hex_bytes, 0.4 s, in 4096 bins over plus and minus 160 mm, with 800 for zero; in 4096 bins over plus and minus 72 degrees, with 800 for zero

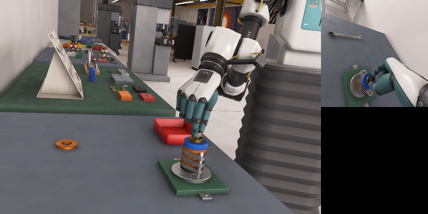R 110 212 654, -1 100 0, -53 -1 -85, 8, tips 15 31 124, 15 63 126, 7 44 74, -10 40 66, -21 39 60. Base. Camera 333, 3 25 97, 99 -11 0

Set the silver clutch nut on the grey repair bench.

7F780280D80080133BFFF82F96E75D84C6937518017FF7DD8017FE7E180A8007D7800800800
